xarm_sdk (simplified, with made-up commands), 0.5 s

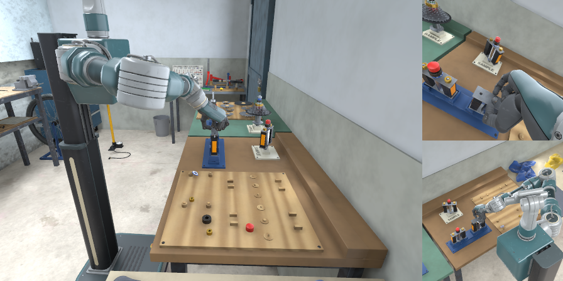R 454 10 117, -6 28 -96, 100 9 -3, 11, tips 19 29 107, 18 64 107, 6 45 63, -10 43 56, -22 42 51. Base. Camera 498 -869 440, -6 92 -38, 100 7 1
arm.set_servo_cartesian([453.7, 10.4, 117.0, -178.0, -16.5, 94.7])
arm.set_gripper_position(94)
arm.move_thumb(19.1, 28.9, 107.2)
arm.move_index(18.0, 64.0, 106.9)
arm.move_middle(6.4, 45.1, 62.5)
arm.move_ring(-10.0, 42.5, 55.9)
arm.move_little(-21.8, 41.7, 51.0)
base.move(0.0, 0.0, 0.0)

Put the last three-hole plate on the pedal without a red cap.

arm.set_servo_cartesian([453.3, 10.7, 109.9, -179.7, -17.1, 93.7])
arm.set_gripper_position(0)
arm.move_thumb(20.6, 41.1, 101.6)
arm.move_index(19.5, 54.6, 102.8)
arm.move_middle(6.5, 45.1, 62.4)
arm.move_ring(-10.1, 42.7, 55.7)
arm.move_little(-21.4, 41.7, 50.9)
base.move(0.1, 0.1, 0.0)
